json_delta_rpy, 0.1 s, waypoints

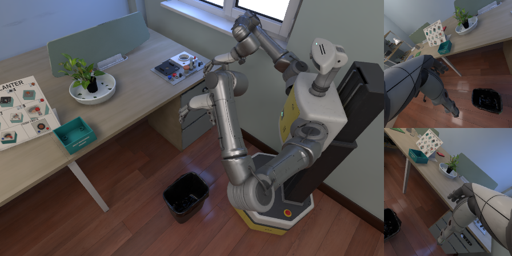R 498 -113 1009, 9 5 -99, 98 -15 8, 104, tips 9 -10 133, 25 112 135, 7 113 135, -11 113 131. L 528 239 1053, 0 0 -100, -100 0 0, 104, tips 9 10 133, 25 -112 135, 6 -113 135, -11 -113 131. Base. Camera 438 831 1681, 13 -65 -75, -98 -20 1

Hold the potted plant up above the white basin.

{"right": {"position": {"x": 0.3, "y": -0.5, "z": -0.5}, "rotation": {"roll": 0.2, "pitch": 0.1, "yaw": 0.1}}, "left": {"position": {"x": 0.4, "y": -0.5, "z": -0.3}, "rotation": {"roll": 0.1, "pitch": 0.0, "yaw": 0.0}}, "base": {"forward": 3.0, "left": -2.0, "turn_left": -0.1}}
